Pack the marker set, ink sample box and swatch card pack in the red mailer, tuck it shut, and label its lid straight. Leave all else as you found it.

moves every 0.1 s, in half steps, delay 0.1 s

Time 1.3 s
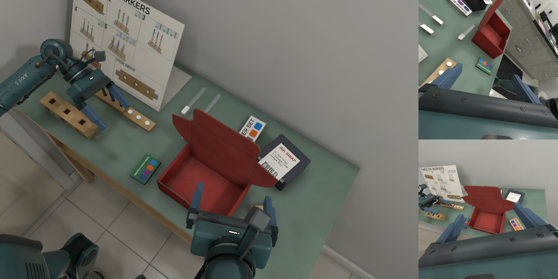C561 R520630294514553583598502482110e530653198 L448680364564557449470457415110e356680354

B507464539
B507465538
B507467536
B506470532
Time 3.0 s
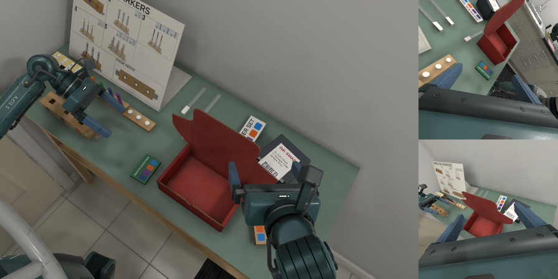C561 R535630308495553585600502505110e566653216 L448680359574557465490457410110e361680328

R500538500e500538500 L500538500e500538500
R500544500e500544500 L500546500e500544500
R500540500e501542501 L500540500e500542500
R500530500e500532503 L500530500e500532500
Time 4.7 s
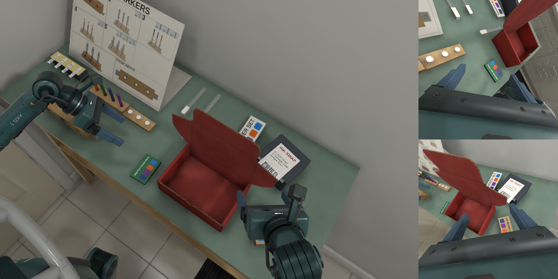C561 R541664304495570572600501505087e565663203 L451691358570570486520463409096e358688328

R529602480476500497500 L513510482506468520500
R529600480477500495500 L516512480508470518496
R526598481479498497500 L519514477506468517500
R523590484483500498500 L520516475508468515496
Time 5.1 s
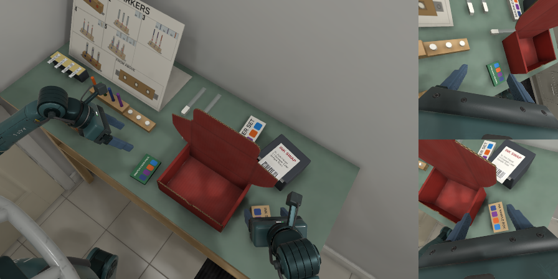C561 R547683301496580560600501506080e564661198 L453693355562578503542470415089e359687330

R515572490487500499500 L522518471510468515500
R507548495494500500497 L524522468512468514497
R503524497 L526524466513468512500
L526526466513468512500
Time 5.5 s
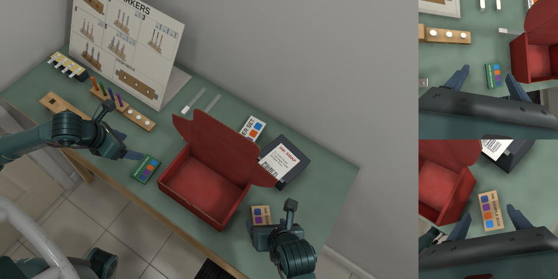C561 R551701298496586550600500507080e563664197 L458697350549584523565482426081e367688332

L526526466515468511500e561502510
L526528469514470508500e556486516
L519530477510478507500e537480516
L512530484506486505500e525482512
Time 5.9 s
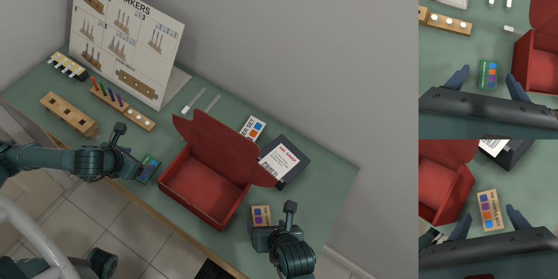C561 R551703298497586550600500507077e563663196 L464703342533584544583496444081e380688334

L505518491503494503500e512490505
hold
hold
hold
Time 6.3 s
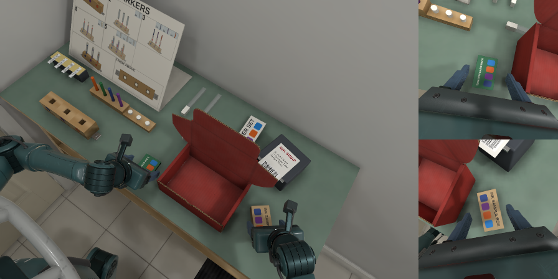C561 R551702298497586550600500507077e563663196 L466707340528583549586500450081e383686336

R500516506
R502534510
R502544510
R502544510
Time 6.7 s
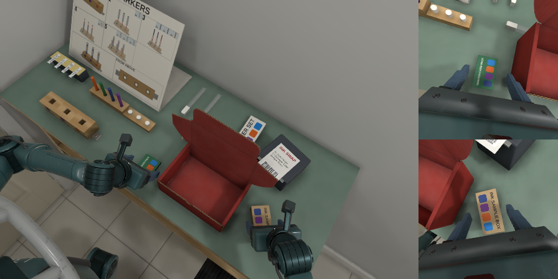C561 R551707299497586550600500507077e563666197 L466707340528583548586500450081e383686336

R499536507
R499524504
R500512500
hold
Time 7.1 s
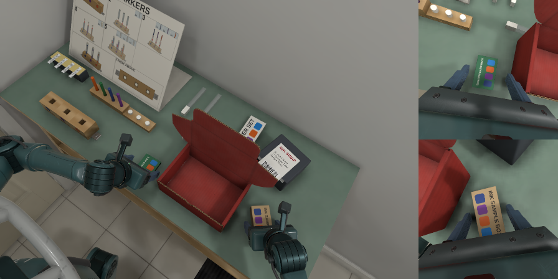C561 R551714301496586550600500507077e562671198 L466707340528583548586500450081e383686336

hold
R500500500
R500500500500500500460
R500500500500500500460
R500500500500500500460
R500500500500500500460
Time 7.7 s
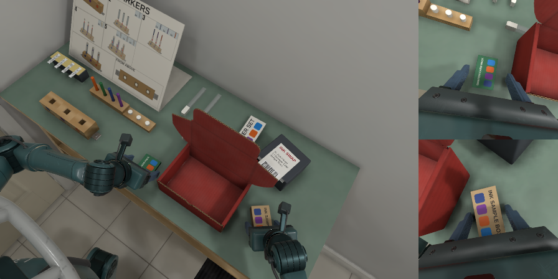C561 R551714301497586550600500507068e562671198 L466707340528583548586500450081e383686336

R500500500500500500460
R500500500500500500460
R500498500500500500490
R500480497500498500490
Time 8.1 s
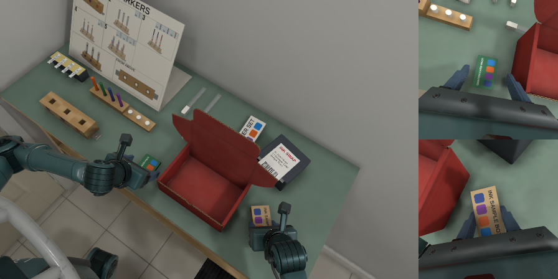C561 R551714301497586550600500507052e562671198 L466707340528583548586500450081e383686336

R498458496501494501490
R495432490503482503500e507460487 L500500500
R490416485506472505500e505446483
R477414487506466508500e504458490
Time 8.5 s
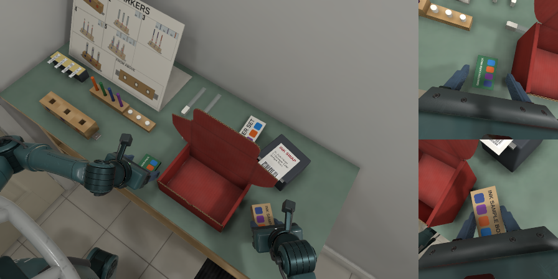C561 R551703299491586551599501516051e562666197 L466707340528583548586500450081e383686336

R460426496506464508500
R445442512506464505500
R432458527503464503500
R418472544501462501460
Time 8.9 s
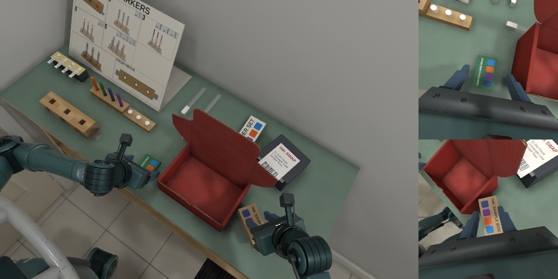C561 R541689299474583550591504541041e563664199 L466707340528583548586500450081e383686336

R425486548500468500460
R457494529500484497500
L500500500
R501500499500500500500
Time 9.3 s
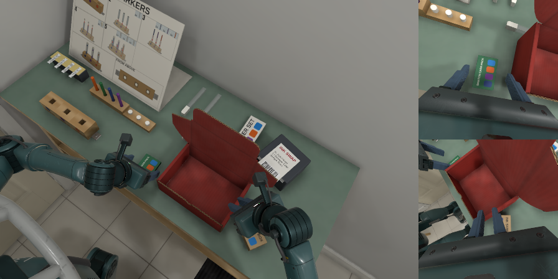C561 R529686306466583544582503557014e563676217 L466707340528583548586500450081e383686336

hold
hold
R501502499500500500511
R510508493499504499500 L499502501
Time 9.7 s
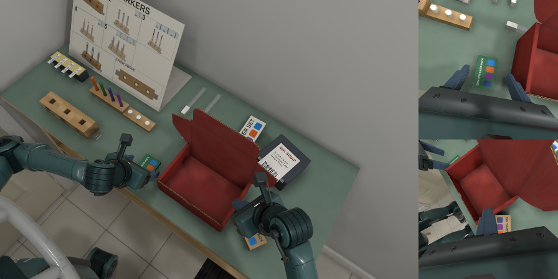C561 R529686306466583544582504557000e563676217 L466707340528583548586500450081e383686336

R522516485498510496540 L496506504500498500500e493490505
R536526473498514496536 Le495488506
R547538464497518494540
R549548461495520493540
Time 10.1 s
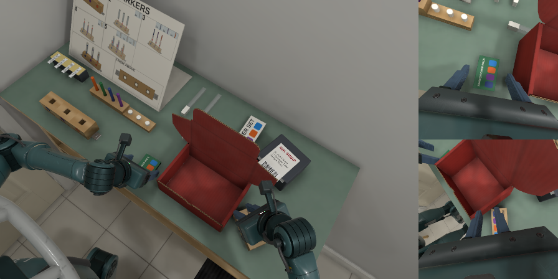C561 R535690302472585545587502550031e564673211 L465708340528583548587500450081e382684336

R543552466495520493540
R527546476498514496533
R512534490499508499500
R506518497
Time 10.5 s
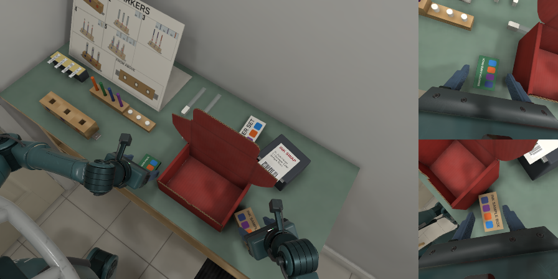C561 R543700296480586546592500539067e563662197 L465708340528583548587500450081e382684336

hold
R500500500
hold
R500504500
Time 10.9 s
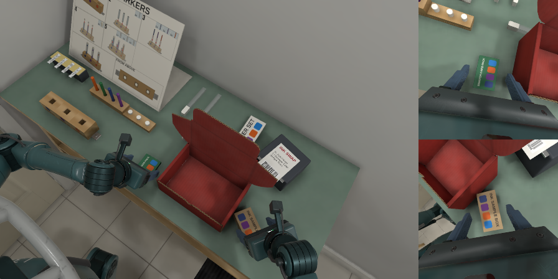C561 R543702296481587546592500538078e563662196 L465708340528583548587500450081e382684336

R499518501
R499534504
R498544509
R498546509
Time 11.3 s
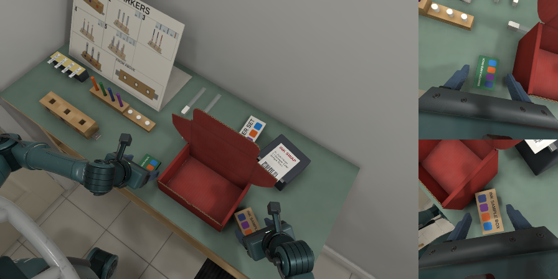C561 R543706296481587546592500538078e563664197 L465708340528583548587500450081e382684336

R497538506
R499526501
R500512500
hold
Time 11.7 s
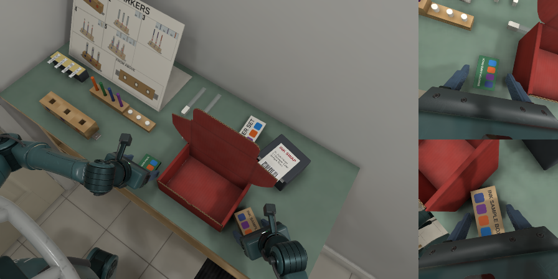C561 R543714298481587546592500538078e562669198 L465708340528583548587500450081e382684336

hold
R500500500500500500460
R500500500500500500460
R500500500500500500460
R500500500500500500460
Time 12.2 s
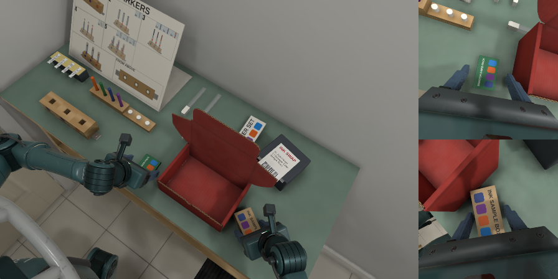C561 R543714298481587546592500538067e562669198 L465708340528583548587500450081e382684336

R500500500500500500460
R500500500500500500490
R500496500500500500490
R504482498500500500490
R511464494499498499500
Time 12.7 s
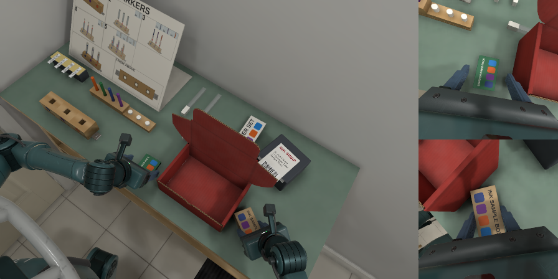C561 R543714298481587546592500538052e562669198 L465708340528583548587500450081e382684336

R526442481497492497500
R537426472496484496500
R522416477493476496500
R493418493491470498500
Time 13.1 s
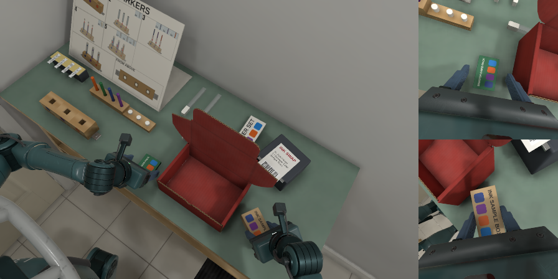C561 R547703294480588543590500544052e563659195 L465708340528583548587500450081e382684336

R456436522493470499500
R427458547497472500500
R413476561501474501500
R411486567503476503500
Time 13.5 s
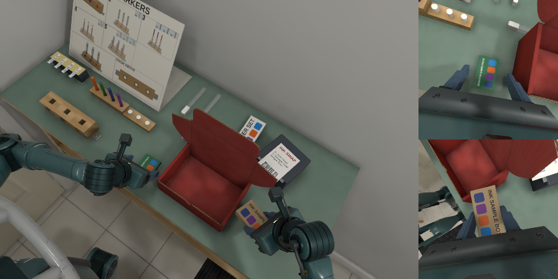C561 R542690296474590535580501559052e564671211 L465708340528583548587500450081e382684336

R412494571504478504500
R416500573504478504500
R422506572504478504500
R432510571506480505500
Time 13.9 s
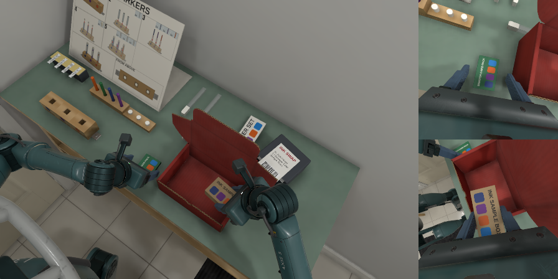C561 R521687312465589530567501574052e560679235 L465708340528583548587500450081e382684336

R450514554506484503500
R469514537504488501500
R485510519
hold
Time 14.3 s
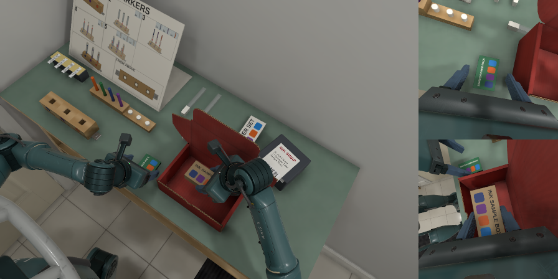C561 R510690324460587528557500582052e555682249 L465708340528583548587500450081e382684336

hold
hold
hold
R501516499
R500534497
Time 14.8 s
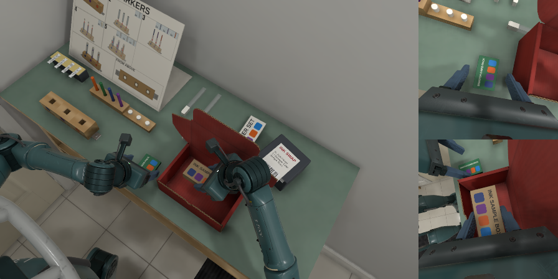C561 R509690325459587528557500582052e554682249 L465708340528583548587500450081e382684336

R499550499
R500558500 L500502500
R500562500 L500510503
R501562499 L502522507e493494502
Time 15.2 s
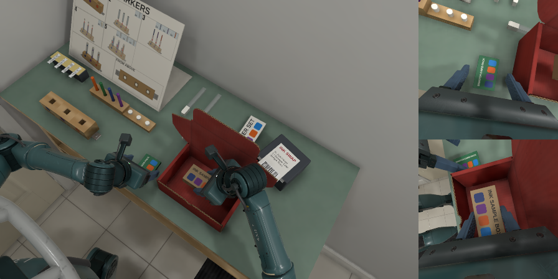C561 R509700325459587528556500583052e554686245 L465708340528583548587500450081e382684336

R500550500 L503528508e492486506
R500538500 L505528510e493492505
R500524500 L503522506
R500516500501500501515 L501516501
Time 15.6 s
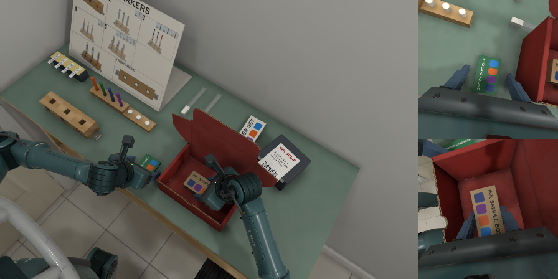C561 R509710325459587528557500582052e553690242 L466712342528583549587500450081e381683337

hold
hold
R499500499 L500500500
hold
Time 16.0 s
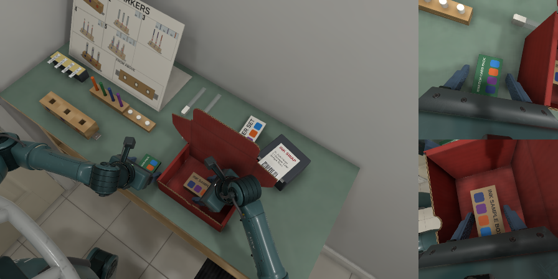C561 R509713325459586529557500582067e553691241 L466715342528583548587500450081e380684336

hold
hold
L500500500500500500460
L500500500500500500460
L500500500500500500460
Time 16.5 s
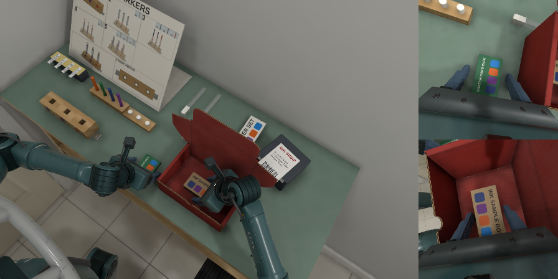C561 R509713324459586529557500582067e553691241 L466715342528583548587500450080e380684336

L500500500500500500460
L500500500500500500460
L500500500500500500460
L500500500500500500490
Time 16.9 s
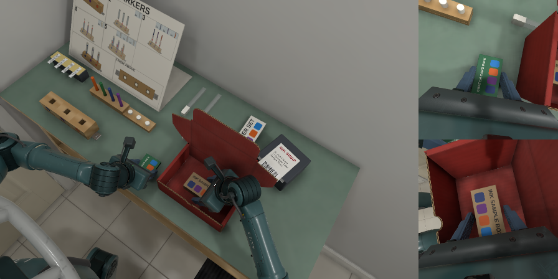C561 R509713324459586529557500582067e553691241 L466715342528583548587500450053e380684336

L500500500500500500490
R500490500 L500490500500502500490
R501472499500502500500 L500474500
R504444496500506500500 L503452500500508500500
R508420491500510500500 L506432500500520500500
R515406478503518500500e515472498 L508428500501528501500
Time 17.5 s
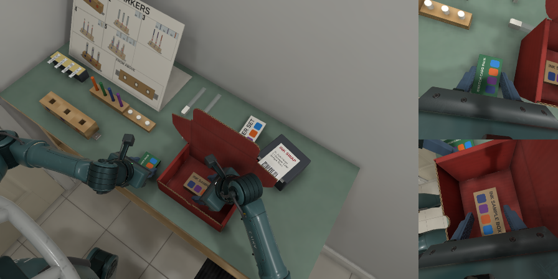C561 R510707324459586530558500581067e554689242 L466710342529583548585500448053e381681338

R523404467506526500500 L510436498501534501500
R531412455506532500500 L514448497500536500500
R539422446504536501500 L518456495500536500500
R547438440504536501500 L522464493500536500500
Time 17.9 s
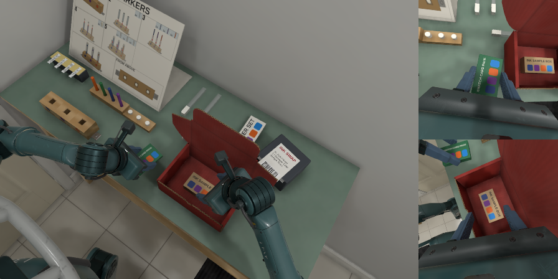C561 R514687317466585539572497569067e558682238 L468696342539583540570501429053e379674340

R557450433506536500500 L525470491501536499500
R567460428504536501500 L526474489501536499500
R575468428503536506500e511450376 L531478487501536501500
R575472436502536507500e501444378 L535484486501536501500
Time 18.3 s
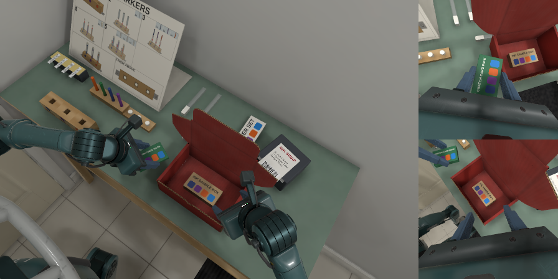C561 R526676303478583551588495547067e564674219 L474689340549583528549501413053e379670341

R567476448500536506500e493452401 L538488483500536500500
R554478460499530504500 L538492483500534500500
R540482469499520504500 L540494483500536500500
R527488479500512503500 L542498481500536500500
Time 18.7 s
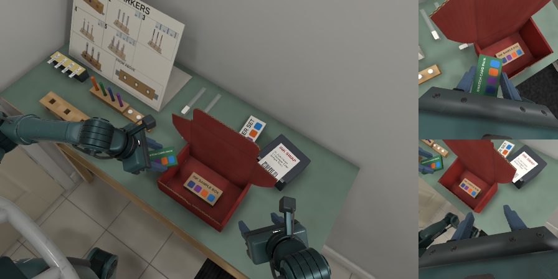C561 R540670291488582556597499523067e563665199 L481687337554583515524501403053e384668342

L543500480500536500500
L543502480500536500500
L545504481500536500500
L546506480499536499500
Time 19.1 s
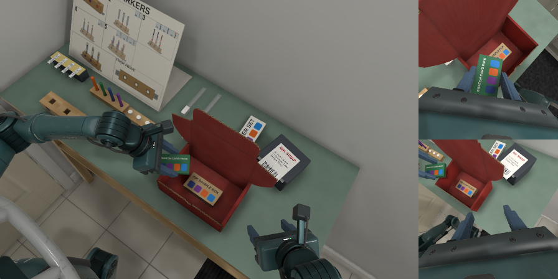C561 R544669289489582557598500518067e562668198 L491686332555583499497501400053e391668342

L544506478499536499500
L542508481500534500500
L542510481500534500500
L539512482500534500500
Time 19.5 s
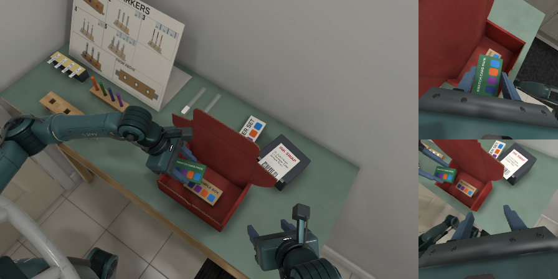C561 R544669289490582556598500518067e562668198 L499688329554583485473500404053e401668341

L536512484500534500500
L529512489501530499500
L521514492501520499500
L513510495500512500500
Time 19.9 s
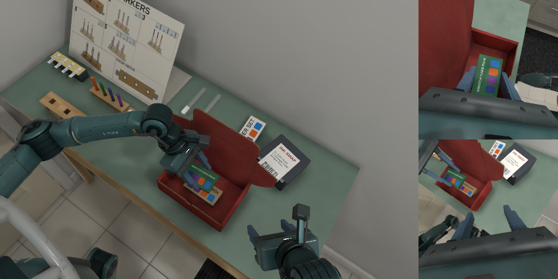C561 R544669289490582556598500518067e562668198 L508690325548583471448500415053e411668338

L504504498
L500500500
hold
hold
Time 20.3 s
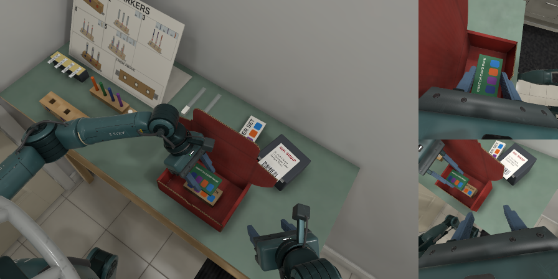C561 R544669289490582557598500518067e562668198 L510692324546583468443500418053e413668337

L501516499
L503534497
L501552499
L500558500
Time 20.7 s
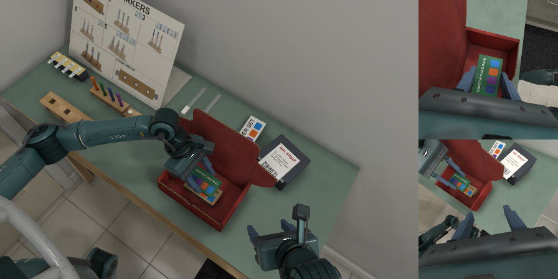C561 R544669289490582557598500518067e562668198 L510697324546583468443500418053e413670337

L500552500
L500540500
L499526501
L499516501500498500516
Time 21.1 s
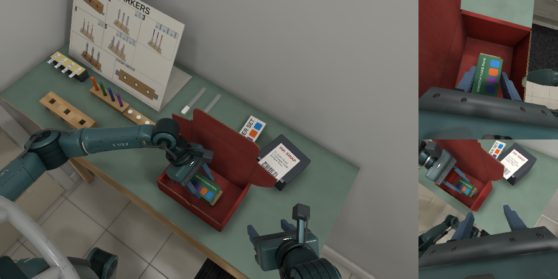C561 R544669289489582557598500518067e562668198 L510707324546583468443500418053e412675335

L500508500
hold
hold
hold
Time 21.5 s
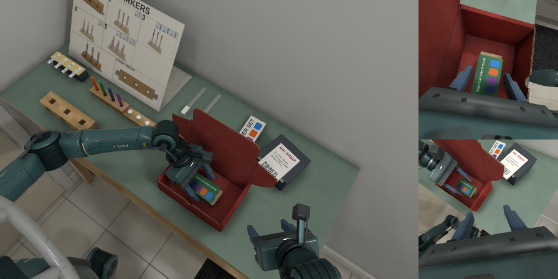C561 R544669289490582557598500518067e562668198 L510708324546583469444500417069e411676335

hold
L500484500
L499468499
L497448494
L493432490
